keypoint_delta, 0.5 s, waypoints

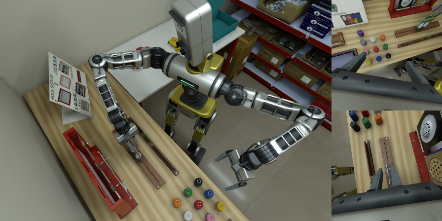R -155 955 383, 34 86 -37, -76 2 -65, 22. L 244 819 212, -49 86 -10, -21 0 98, 110. Base. Camera 1147, 1 84 54, 100 -1 0

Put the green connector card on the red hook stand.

R498535501 B500500500
